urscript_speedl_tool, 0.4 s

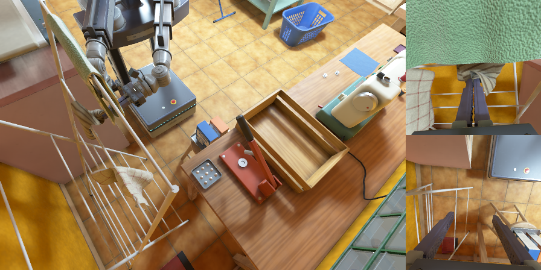R -366 803 547, 0 100 0, 79 0 62, 80. L -293 587 359, -74 9 -67, -67 1 74, 2. Camera 1613, 6 89 44, 100 -6 0

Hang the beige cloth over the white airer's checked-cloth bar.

speedl(in_tool([0.000, 0.000, 0.000, 0.00, 0.00, 0.00]), a=5) # right
rq_move(0) # right
speedl(in_tool([0.000, 0.001, 0.000, 0.00, 0.00, 0.00]), a=5) # left
rq_move(155) # left
